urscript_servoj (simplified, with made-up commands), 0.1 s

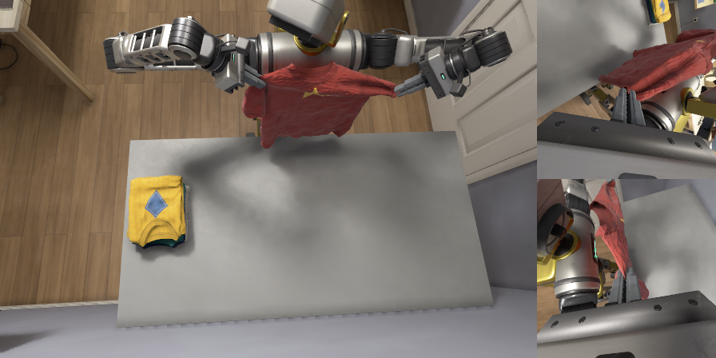R joints 151 73 -91 120 -23 84 -19, 216 -159 1239, 3 70 -71, 100 -4 1, 3. L joints 137 86 -85 124 -28 94 25, 225 221 1180, 1 -66 -75, -59 -61 53, 4. Torso joints 361. Base. Camera 639 -195 1902, -26 6 -96, 8 100 4
right: servoj([2.6281, 1.2773, -1.5879, 2.0977, -0.3967, 1.4674, -0.3318])
right: rq_move(248)
left: servoj([2.3912, 1.4991, -1.4792, 2.1560, -0.4908, 1.6385, 0.4359])
left: rq_move(247)
set_torso([0.361])
set_base([0.000, 0.000, 0.0000])

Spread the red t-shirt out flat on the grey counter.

right: servoj([2.6279, 1.2888, -1.5827, 2.1068, -0.3863, 1.4672, -0.3265])
right: rq_move(243)
left: servoj([2.3833, 1.5112, -1.4810, 2.1583, -0.4714, 1.6423, 0.4193])
set_base([0.000, 0.000, 0.0002])
